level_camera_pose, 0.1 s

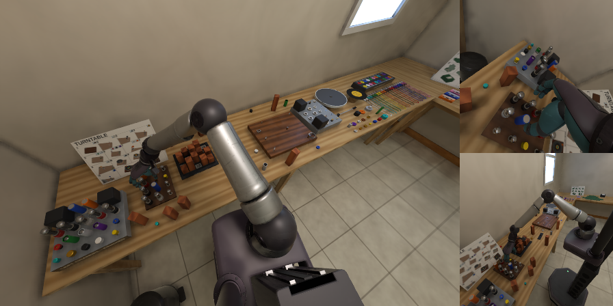R -414 713 332, 0 100 1, -88 0 -47, 67, tips 15 6 124, 24 88 125, 6 88 125, -10 40 67, -21 39 60. Base. Camera 924, 0 82 58, 100 0 0
R396678333500600501412500453067t500500500i500500500m500500500r500500500l500500500 B500500500

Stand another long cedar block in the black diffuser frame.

R397678333499600500412500453067i500501500 B479520500
